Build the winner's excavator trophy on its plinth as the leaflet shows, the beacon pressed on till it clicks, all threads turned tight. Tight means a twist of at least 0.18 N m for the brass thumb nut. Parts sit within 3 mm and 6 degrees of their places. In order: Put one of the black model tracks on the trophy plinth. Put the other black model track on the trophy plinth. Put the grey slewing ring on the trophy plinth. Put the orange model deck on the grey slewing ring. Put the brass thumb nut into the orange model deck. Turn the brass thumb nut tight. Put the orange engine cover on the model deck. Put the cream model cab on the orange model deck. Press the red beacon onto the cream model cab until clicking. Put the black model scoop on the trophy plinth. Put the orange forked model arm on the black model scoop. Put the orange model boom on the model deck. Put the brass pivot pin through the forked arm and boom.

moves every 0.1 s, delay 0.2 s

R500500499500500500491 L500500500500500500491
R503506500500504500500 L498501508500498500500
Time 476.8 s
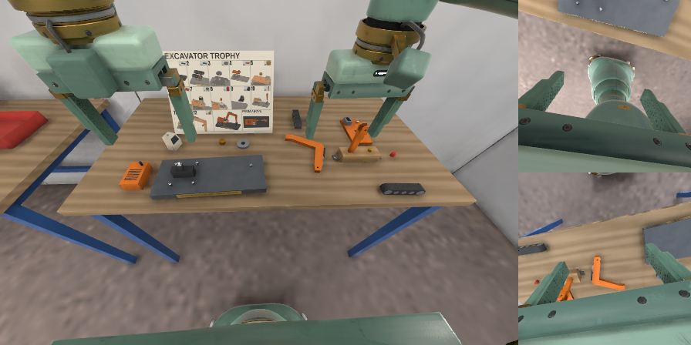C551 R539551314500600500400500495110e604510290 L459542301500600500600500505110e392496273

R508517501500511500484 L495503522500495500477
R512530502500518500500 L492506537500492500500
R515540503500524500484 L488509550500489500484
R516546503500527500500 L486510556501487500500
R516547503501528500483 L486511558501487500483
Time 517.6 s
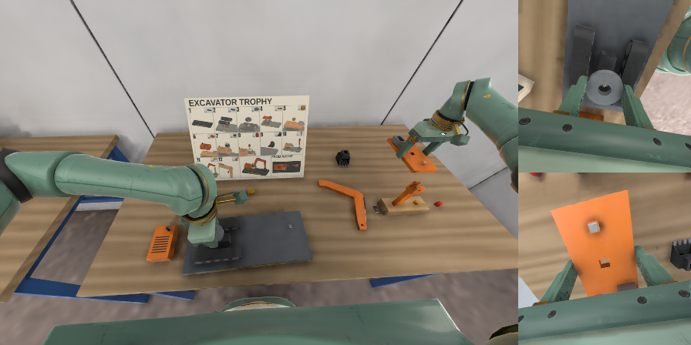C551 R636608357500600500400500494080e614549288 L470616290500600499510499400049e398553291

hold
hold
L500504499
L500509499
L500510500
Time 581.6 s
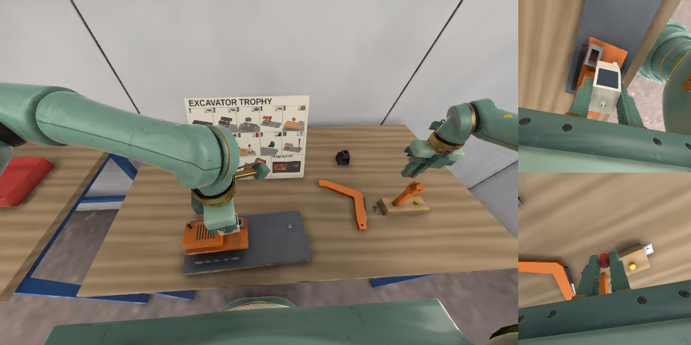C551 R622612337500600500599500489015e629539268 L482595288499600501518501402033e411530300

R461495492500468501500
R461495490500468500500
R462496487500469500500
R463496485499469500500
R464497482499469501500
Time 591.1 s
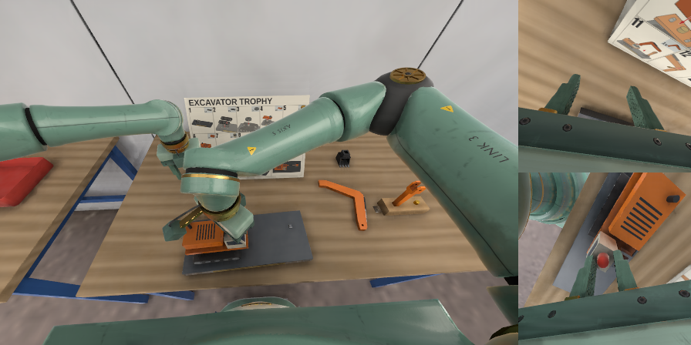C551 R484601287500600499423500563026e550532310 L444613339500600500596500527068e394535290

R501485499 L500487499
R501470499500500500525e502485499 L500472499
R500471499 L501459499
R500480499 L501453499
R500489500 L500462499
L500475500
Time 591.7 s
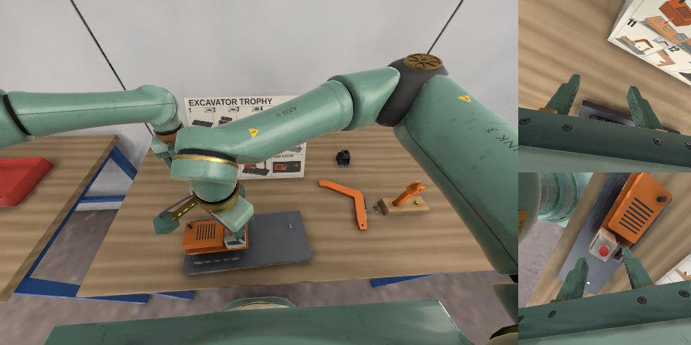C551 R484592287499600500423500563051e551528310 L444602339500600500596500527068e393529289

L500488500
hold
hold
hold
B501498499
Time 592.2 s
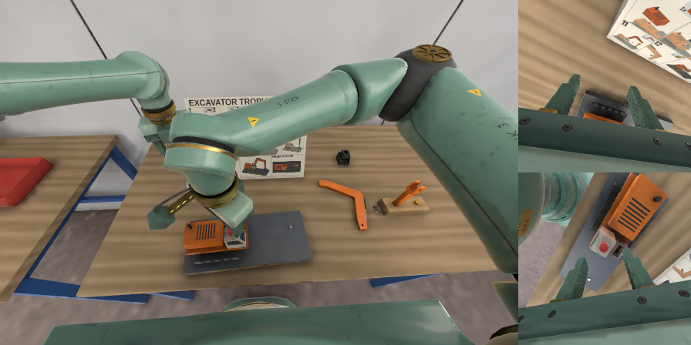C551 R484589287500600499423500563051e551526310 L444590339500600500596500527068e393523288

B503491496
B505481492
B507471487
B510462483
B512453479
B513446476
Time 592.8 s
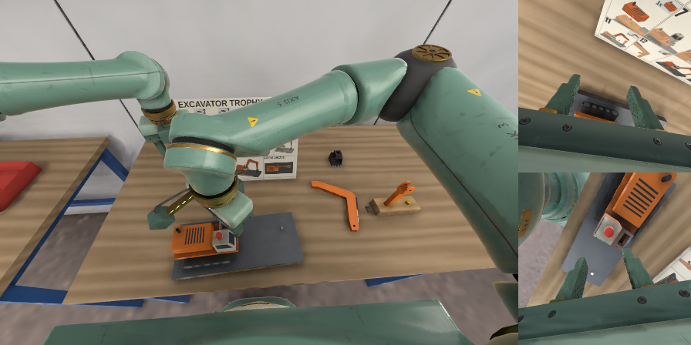C551 R484589287500600499423500563051e552526310 L444590339500600500596500527068e393523288

B515442474
B516437473
B516435472
B516435471
R501499499 B516436472
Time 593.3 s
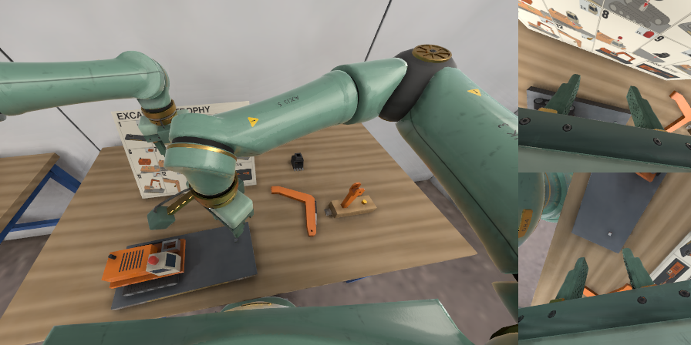C551 R484589287500600499423500563051e551526310 L444590339500600500596500527068e393523288

B515438473
B514445475
B513450478
B511458481
B509467485
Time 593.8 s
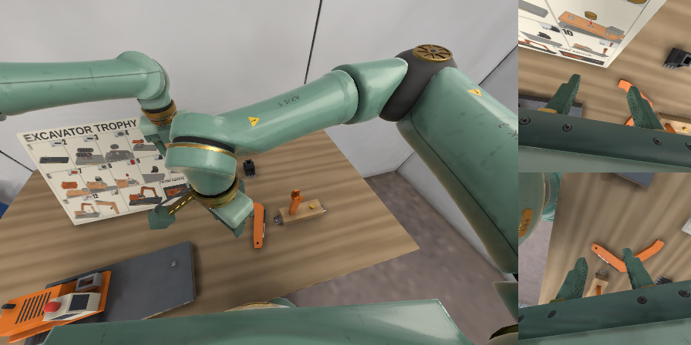C551 R484589287499600499423500563051e551526310 L443590339500600500596500527068e392523288

B506476489
B503486494
hold
hold
hold
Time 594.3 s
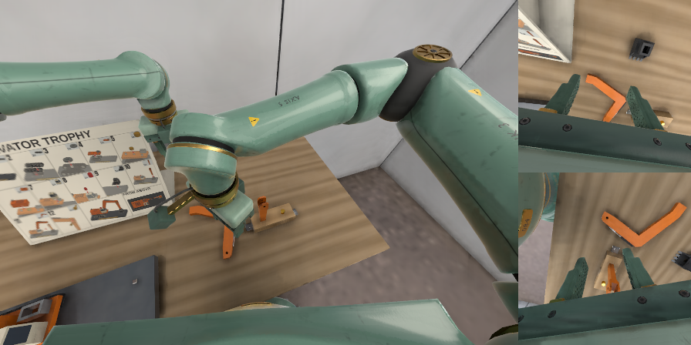C551 R484589287499600499423500563051e551526310 L443590339500600500596500527068e392523288

hold
hold
hold
hold
L507508506
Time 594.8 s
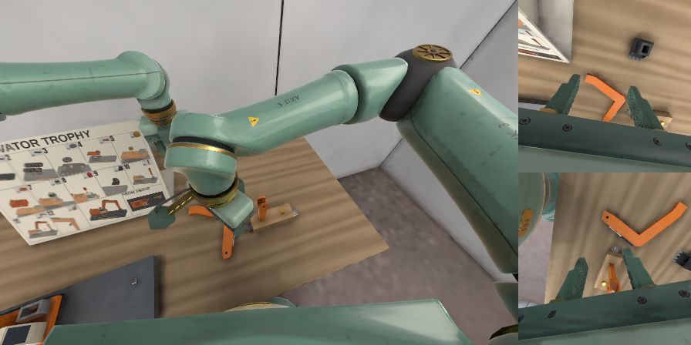C551 R484589287500600499423500563051e551526310 L443590339500600500596500527068e392523288

L516517514
L524527520
L527535524
L529539525
L528538524
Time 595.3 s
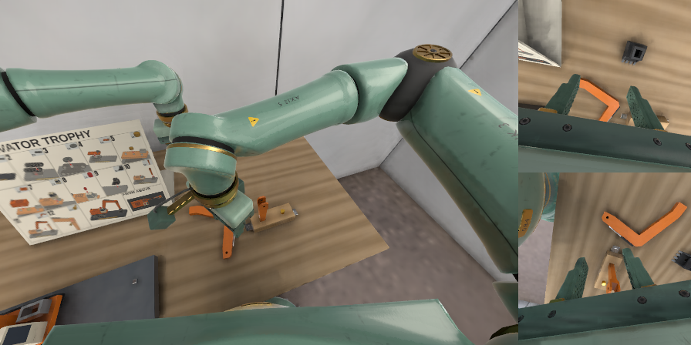C551 R484589287500600499423500563051e551526310 L449597344500600499596500527068e399527294

L522533519
L514527512
L506516505
L502505501
hold
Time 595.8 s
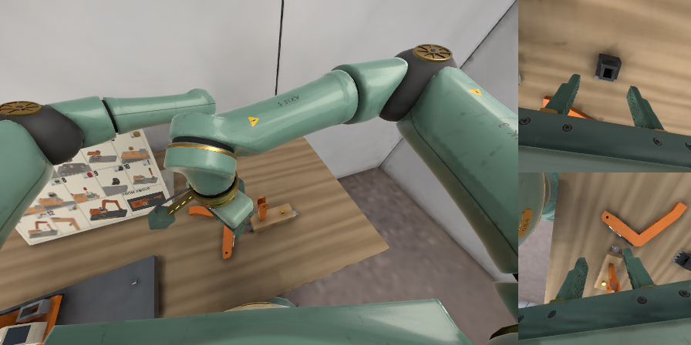C551 R484589287500600499423500563051e551526310 L462616355500600499596501527068e417541301

hold
L500508501
L499517501
L499522501
L500524501
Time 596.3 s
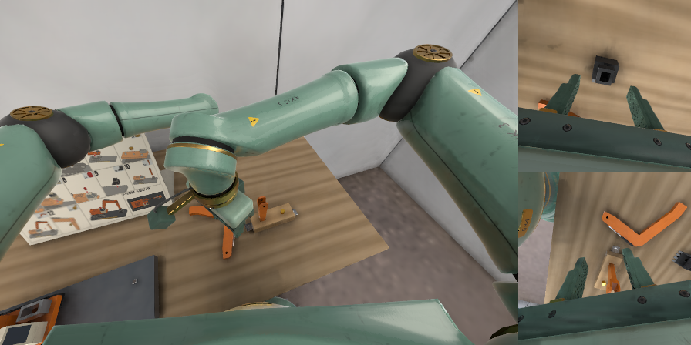C551 R484589287500600499423500563051e551526310 L462619356500600500596500527068e418542302

L500520500
L500514500
L500507500
hold
hold
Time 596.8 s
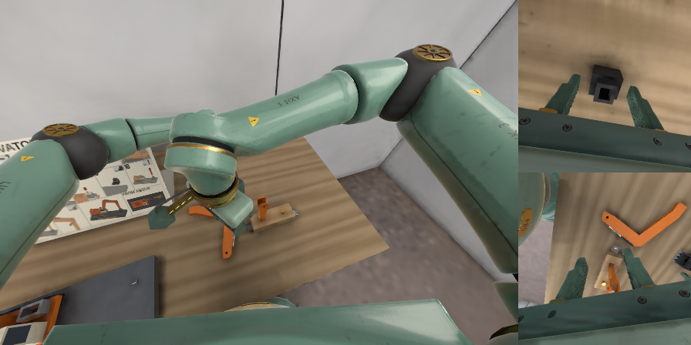C551 R484589287500600499423500563051e551526310 L462630356500600500596500526068e421550301

L500500499500500500460
L500500499500500500460
L500499499500500500460
L500499500500500500490
L500499500500500500490
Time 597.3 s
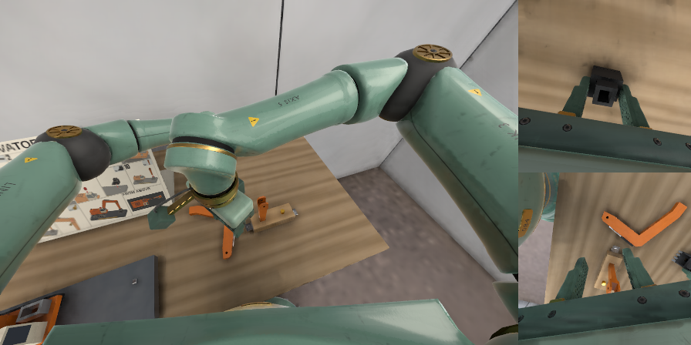C551 R484589287500600499423500563051e551526310 L462630356500600500596500526042e421550301

L500499499500500500490
hold
hold
L500500500
hold
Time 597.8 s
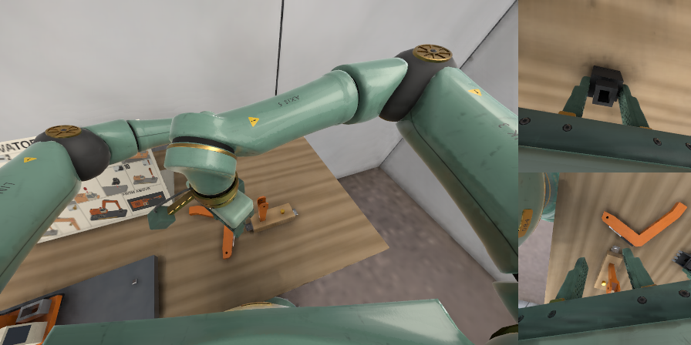C551 R484589287500600499423500563051e551526310 L462630356500600500596500527041e421550301

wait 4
L501499499
hold
hold
L500499500
hold
L500498500
L500490499
L500481499
L500478499
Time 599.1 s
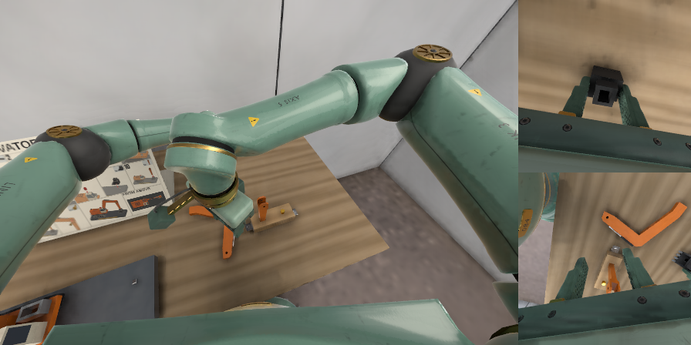C551 R484589287500600499423500563051e551526310 L462630356500600500596500526041e421550301

L500480499
L500488500
hold
hold
hold
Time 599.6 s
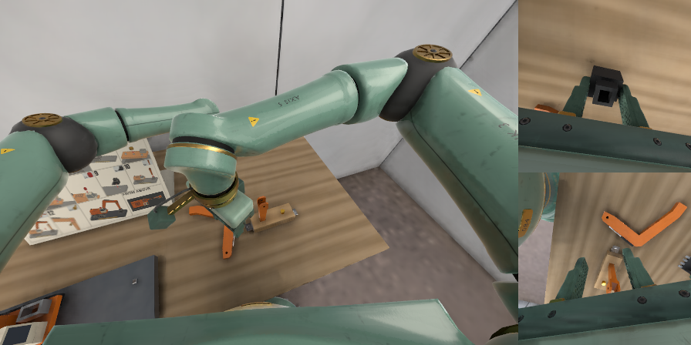C551 R484589287500600499423500563051e551526310 L462621356500600500596500527041e419545302

B496496504
B488490511
B481483518
B474477524
B468472529
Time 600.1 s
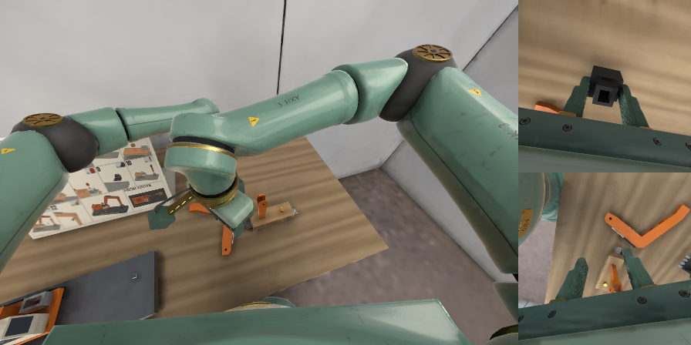C551 R484589286500600499423500563051e551526310 L462621356500600499596500527041e419545302

B463467534
B461465537
B461465537
B461465536
B464468533
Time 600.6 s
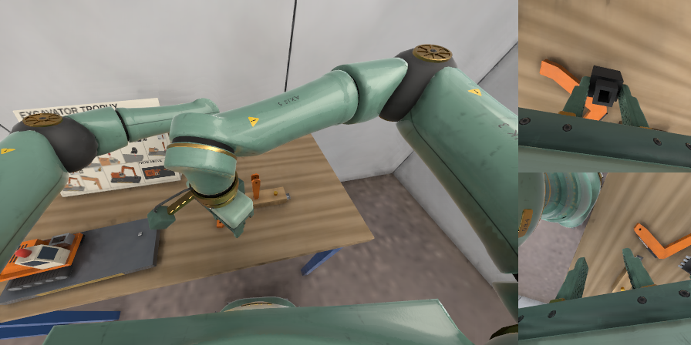C551 R484589287500600499423500563051e551526312 L462621356500600500596500527041e418545305

B469472529
B474477524
B481484517
B489491510
hold
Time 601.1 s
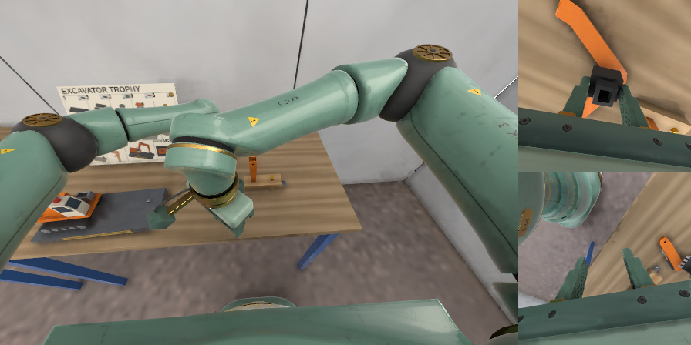C551 R484589287499600500423500563051e551526311 L462621356500600500596500527041e418545303

hold
hold
hold
hold
hold
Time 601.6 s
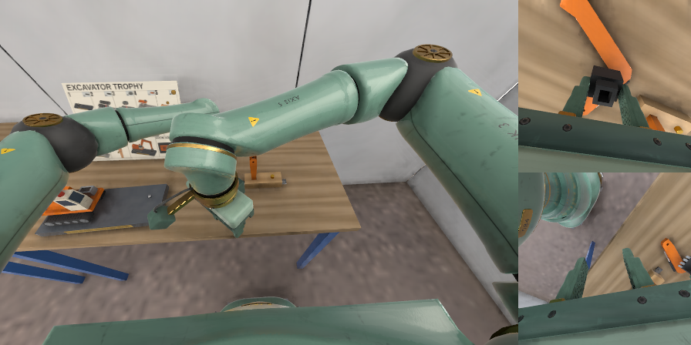C551 R484589287500600499423500563051e551526310 L462621356500600500596500527041e419545301

hold
R503499513500505500500 L492499496500507500500
R506499528500511500500 L483497491500514500500
R508499542500516500500 L474496487500520500500
R509498551500519500500 L468495485500525500500
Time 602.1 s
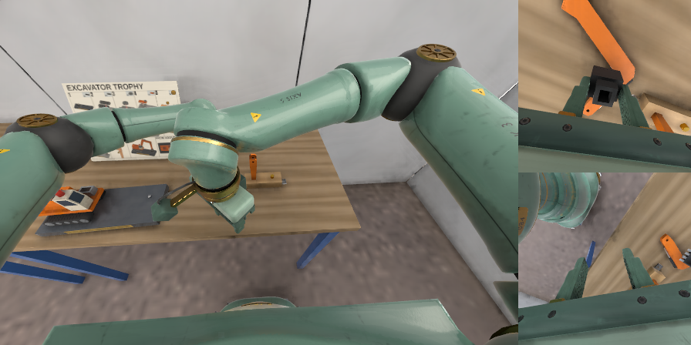C551 R485589291500600499426500568051e552526310 L460621355500600500598500519041e417545301

R511497555500521500500 L465494484500528500500
R511498556501522500500 L466494483499528500500
R511498557501522499500 L465494483499528500500
R511498557501522499500 L465494483500528500500
R511499556501521500500 L465494483500528500500
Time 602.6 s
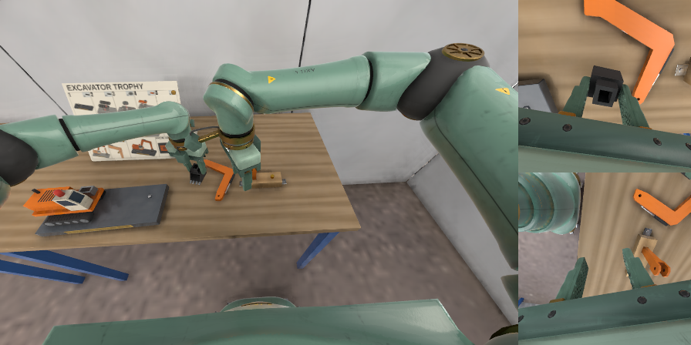C551 R490588319499600499456501590051e561526310 L442618347500600500596500471041e399544293

R511502552501520500500 L465494483500528501500
R508510539501518500500 L465493483500529501500
R504516524501514500500 L466493483499529500500
R501512511501507500500 L466494483499528500500
L465495483500528500500
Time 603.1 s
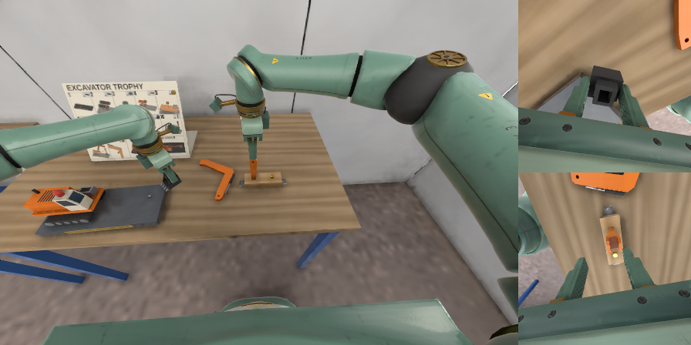C551 R496591345500600499492501600051e559528311 L423615338500600500567500426041e383544281

L465498483500528500500e482497476
L468501484500527501500
L477508489500522501500
L488513494500516500500
L495510498500509500500
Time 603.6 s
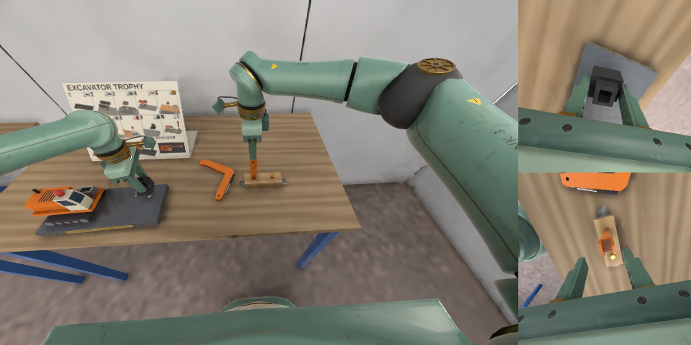C551 R496593347500600500496500600051e558530311 L405614329500600500521500402041e373543267

hold
hold
L501499499
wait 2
L502501499
L503503499
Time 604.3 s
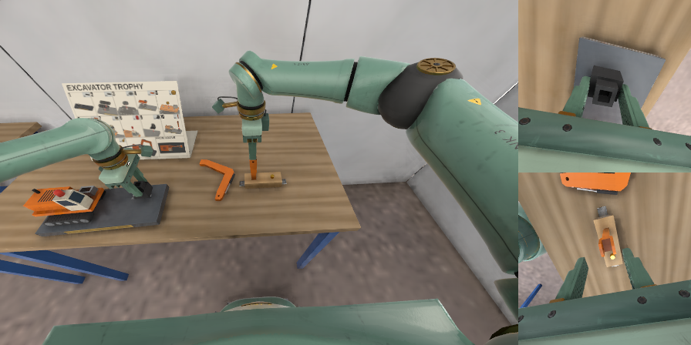C551 R496593347500600500495500600051e558530311 L403618328500600500510500401041e372545265

L502508499500501500500
L501512499
L500512500
L500509500
L500504499
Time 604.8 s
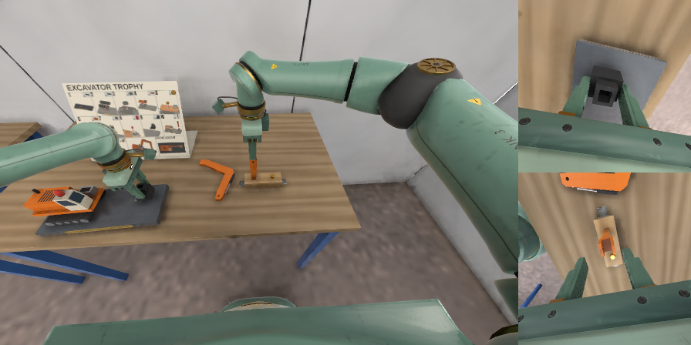C551 R496593347500600500495500600051e557530311 L404621328500600499509499400041e372546266

L500501499
hold
hold
L500501500
L500501500500500500511
hold
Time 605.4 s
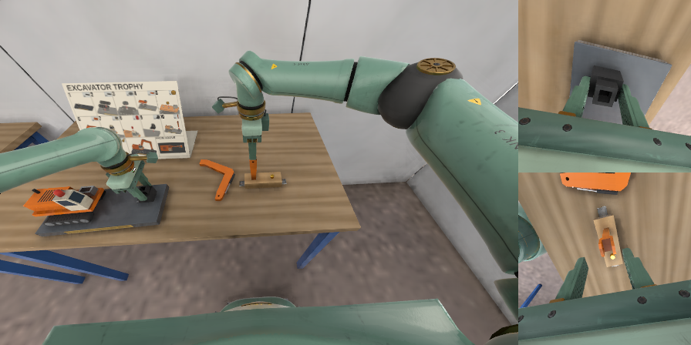C551 R496593347500600500495500600051e557530311 L404624328500600500509500400041e373547266

L500501500
hold
hold
hold
R501508502500499500500
R501518505
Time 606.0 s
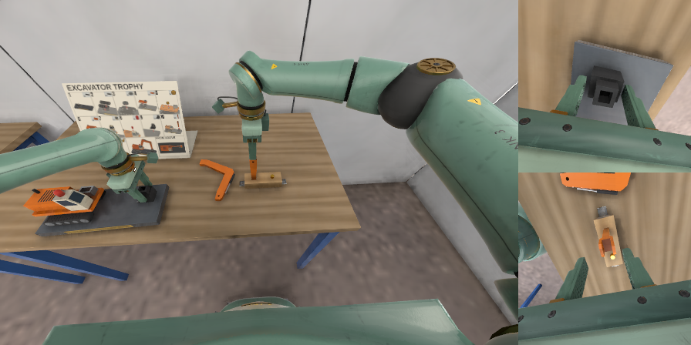C551 R496593347500600500495500600051e557530311 L404624328500600500510500400052e373548266

R500525503e496519501
R500526501
R500522500
R500516499
R500508499
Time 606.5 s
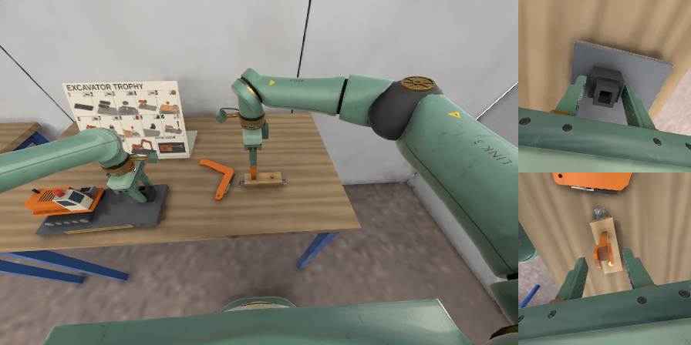C551 R496602348500600500494500600051e556536311 L404624328500600500509500400052e373548266

hold
hold
R500499499500500500460
R500499500500500500460
R500499500500500500461
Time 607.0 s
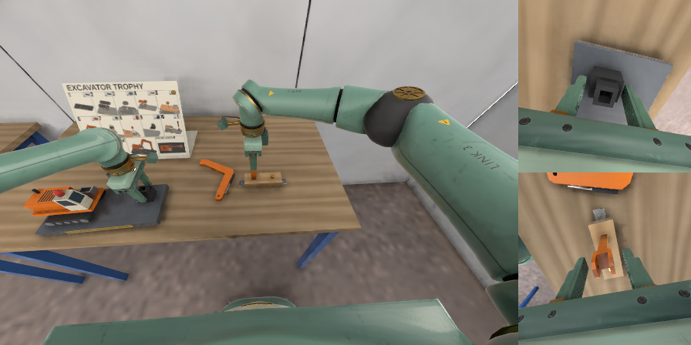C551 R496607348500600500494500600051e556539311 L404624328500600500509500400052e373548266

hold
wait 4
R501499499
hold
hold
hold
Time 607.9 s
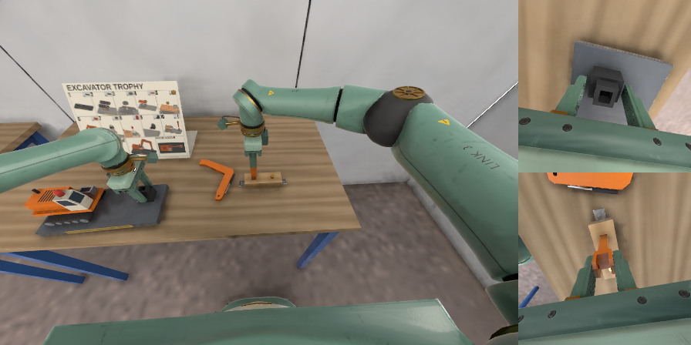C551 R496607348500600500495500600025e556539311 L404624328500600500509500400052e373548266

R500485499 L500485499
R501470498 L501471499501498500500
R507459493 L504465501502489502500
R515456486 L508468504502480504500
R525460476 L517479508502474504500
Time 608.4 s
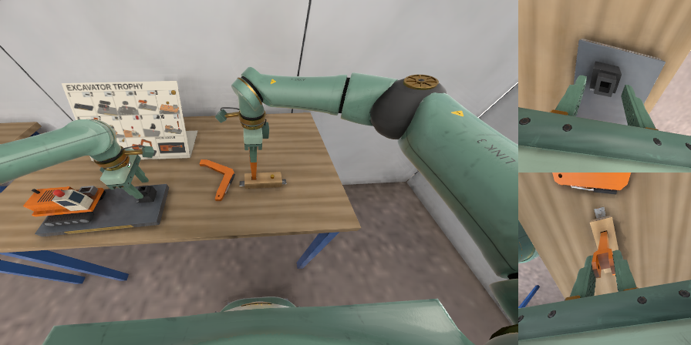C551 R497599348500600500494500600025e557535311 L404616328500600501513501401052e372545265

R534466468 L525492512503471504500
R537470465 L529501513505471504500
R536474465499500499500 L529504514506471504500
R529486471 L528506513506471504500e521497526
R521498479 L528507513506470503500e523496526
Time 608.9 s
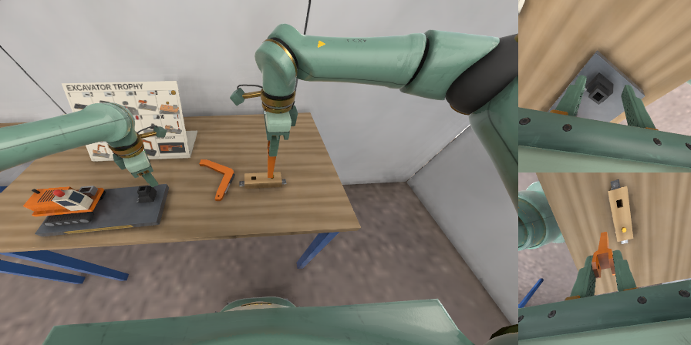C551 R512579333499600501495499600025e577522308 L415610334490599505559510420052e376541273

R511503490 L528507513507471502500
L528507514508471502500
R500500499 L528507513509471503500
L528507512509471502503
L528506513510472501500
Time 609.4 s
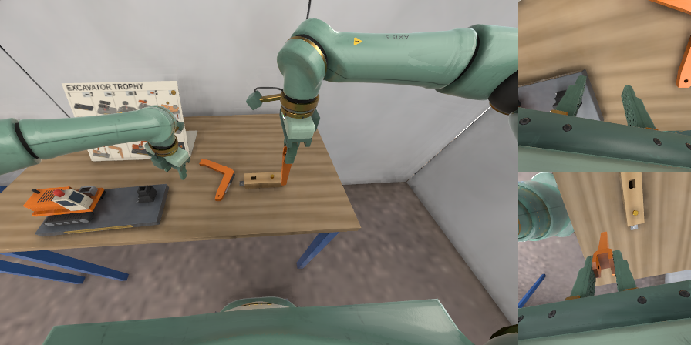C551 R519578326500600500495500600025e587520304 L431614341480597510591522465052e389540286

L528506513510472501500
L528506513511472501500
L529507513512472501500
L529506512512472500500
L528506512513472500503
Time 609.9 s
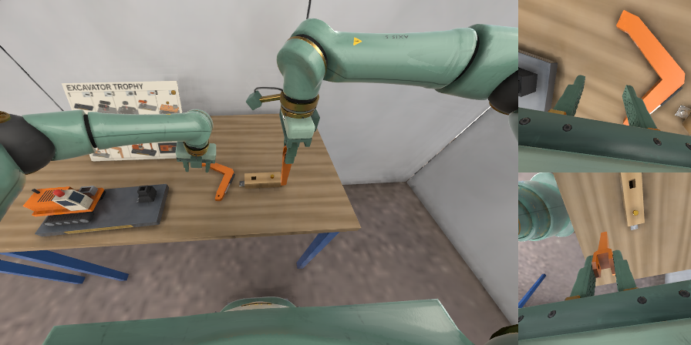C551 R519578325500600500495500600025e587520304 L446618349470594515594526521055e406541297

L528506513514473500500
L528506514514474500500
L527508514514474499500
L524510514514475499500
L513512512513479499500
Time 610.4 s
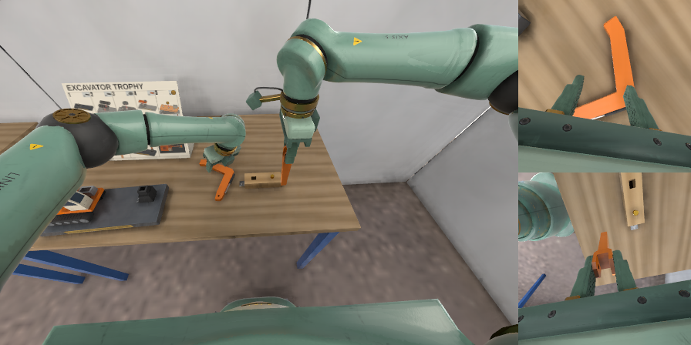C551 R519578326500600500495500600025e587520304 L461621356461590520570515570058e428544303

L504513508510484499500
L500508504506492499500
L499503501
L499500500501500500500
hold
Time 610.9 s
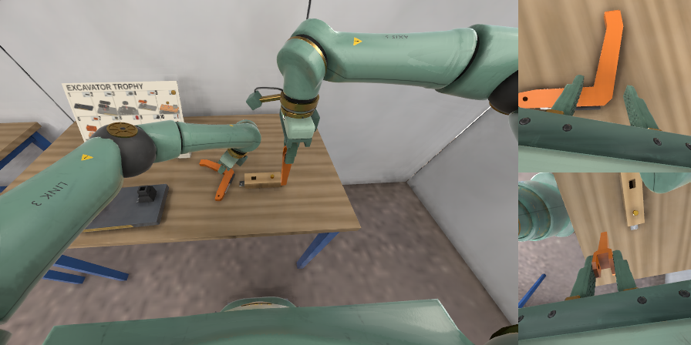C551 R519578325500600500495500600025e587520304 L466627361456587523547500588058e442550303

hold
L494508504
L487517509
L487519508500499500500
L490516505
L495510502
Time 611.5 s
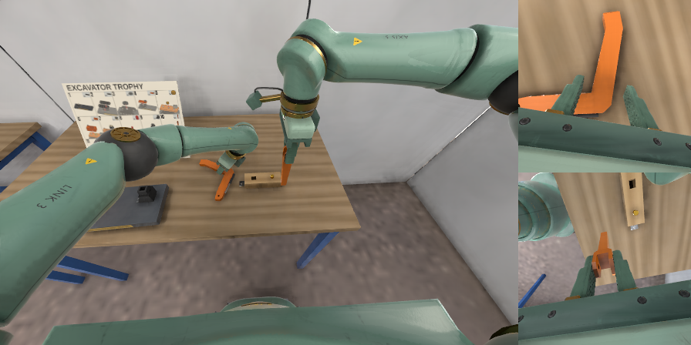C551 R519578326500600500495500600025e587520305 L464631363456587523547500588058e442553303

hold
hold
L499499500500500500460
L499499500500500500460
L500499499500500500460
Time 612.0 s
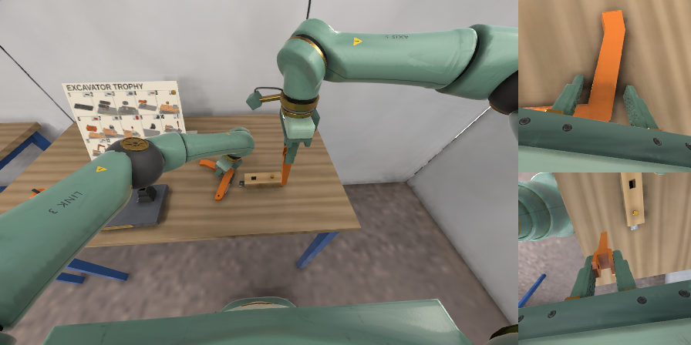C551 R519578326500600500495500600025e587520304 L461635365455587523546500589058e443556302

L500500499500500500490
L500500500500500500490
L500500500500500500490
hold
hold
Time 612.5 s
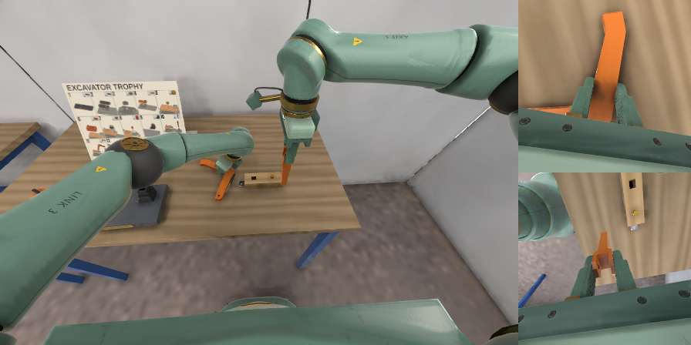C551 R519578326500600500495500600025e587520304 L461635365455587523546500589031e443556302

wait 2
L500487499499502500500
L500475498497506500500
L498468496492514500500
L497467491487521501500e477474504
L495468487486525501500
L494469483485526501500
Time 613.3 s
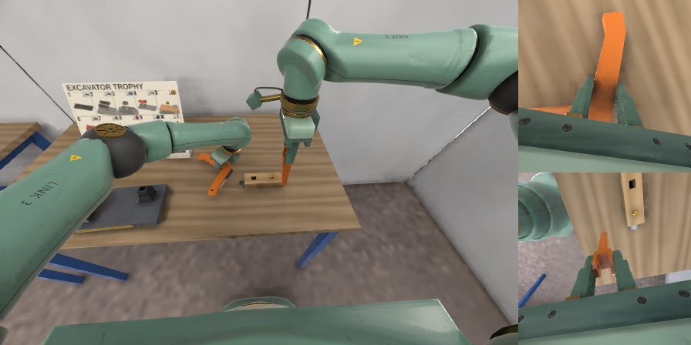C551 R519578326500600500495500600025e587520304 L460625363459588523559507581031e437550303

L493470482486526501500
L492470482486527501500
L492470481487528500500
L493470481488528500500
L493470482488528500500
